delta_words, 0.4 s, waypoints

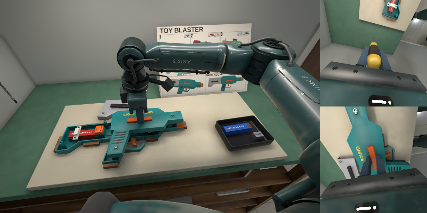R -62 360 334, 0 100 0, 12 0 -99, 15. L -443 159 353, 0 100 0, 12 1 -99, 29. Base. Head -19 43. Camera 459, 0 68 73, 100 0 0

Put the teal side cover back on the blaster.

R left 19 down 2 near 1 tipaway 0 close 15 L up 1 close 28 B500500500
